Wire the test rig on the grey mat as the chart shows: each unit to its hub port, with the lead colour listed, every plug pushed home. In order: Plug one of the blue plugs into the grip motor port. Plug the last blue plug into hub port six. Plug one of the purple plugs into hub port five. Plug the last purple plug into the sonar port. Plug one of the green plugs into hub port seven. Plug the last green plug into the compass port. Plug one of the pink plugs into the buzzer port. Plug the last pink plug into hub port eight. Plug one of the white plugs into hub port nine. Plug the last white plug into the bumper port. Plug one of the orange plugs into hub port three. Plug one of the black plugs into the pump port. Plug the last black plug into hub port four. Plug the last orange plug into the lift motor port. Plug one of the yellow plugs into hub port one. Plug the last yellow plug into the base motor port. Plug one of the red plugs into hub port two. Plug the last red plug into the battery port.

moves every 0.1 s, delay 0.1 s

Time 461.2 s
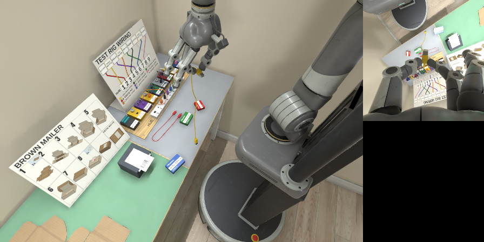C555 R516615383501600502414502449011t500485675i530600673m500519677r470600674e614550372

R511502512500492500500
R514503515500491500500
R514503515500491500500e510501492
R511502512500491500500e506500483
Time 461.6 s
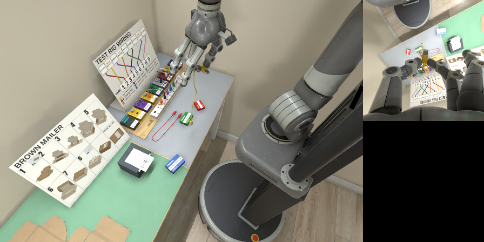C555 R522616389501600501421501438011t500485675i530600673m500519677r470600674e619551372

R509501509500493500500e503499483
R508502508500495499500e501499486
R507502509500496499500e500500486
R507502508500495500500e500500484
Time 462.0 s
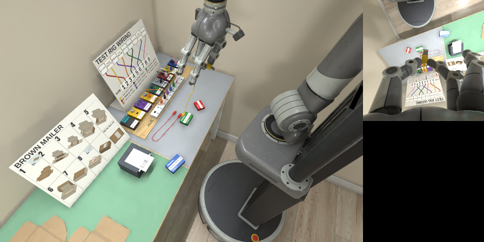C555 R525617393501600501427502431011t500485675i530600673m500519677r470600674e620551365

R507501508501495500500e499499481
R508501508501496500500e497499479
R509503510500494499500e495500479
R508504510499494499500e494500484
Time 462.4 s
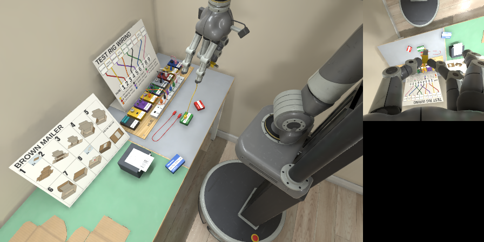C555 R529618397501600502433502425011t500485675i530600673m500519677r470600674e619551356

R504503506e497500492
R501501502500499500500
hold
R500499500
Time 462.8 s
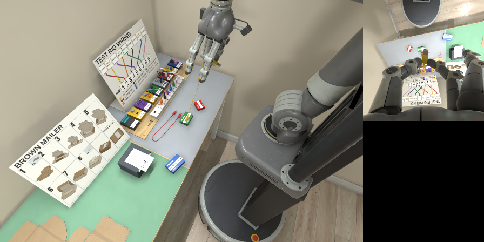C555 R530618398501600501436502423011t500485675i530600673m500519677r470600674e618551354

hold
hold
hold
hold
